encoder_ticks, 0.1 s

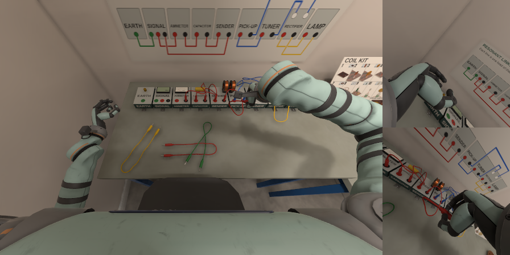R joints 53 61 -40 136 95 -133 133, 419 -202 212, 0 0 -100, 97 -25 0, 0, tips 15 30 88, 16 47 91, 5 38 53. L joints -15 24 4 130 15 -23 112, 433 296 198, 76 -65 0, -65 -76 0, 11, tips 15 -23 90, 14 -57 91, 5 -37 62. Torso joints 285. Base. Head 0 55. Camera 104 5 577, 50 0 -86, 0 -100 0
2646,2737,1596,3598,3128,530,3559,0,15,30,88,16,47,91,5,38,53,1879,2322,2095,3532,2223,1784,3320,11,15,-23,90,14,-57,91,5,-37,62,285,0,0,2048,2048,2675

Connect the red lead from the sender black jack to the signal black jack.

2631,2744,1609,3600,3119,542,3544,0,18,47,80,20,28,75,5,38,53,1882,2315,2090,3538,2218,1775,3318,12,14,-23,90,14,-57,91,5,-37,62,285,-1,39,2048,2048,2674
